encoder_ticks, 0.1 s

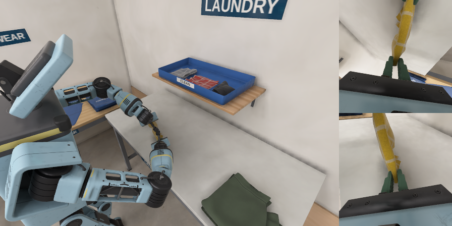R joints 64 30 -90 82 -117 11 -19, 532 -19 49, 47 73 -50, 88 -39 27, 12. L joints 98 1 -114 77 61 -95 -26, 533 72 163, 45 54 -72, -89 37 -28, 14. Torso joints 517. Base. Camera 113 -701 860, 48 64 -59, 77 -63 -6
2776,2393,1026,2986,718,2168,1834,12,3165,2054,753,2924,2746,965,1756,14,517,0,0,2048

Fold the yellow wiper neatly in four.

2903,2370,827,2971,768,2070,1885,6,3150,2060,756,2931,2759,943,1805,7,517,0,0,2048
